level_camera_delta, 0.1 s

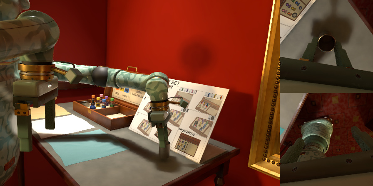R -209 191 465, 0 100 0, 1 0 -100, 110. L 104 327 773, 17 98 -6, -30 0 -95, 39. Base. Camera 1200, 1 19 98, 100 -5 0

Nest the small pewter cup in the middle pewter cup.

R500500500500500500500 L493466504500500500494 B500500500
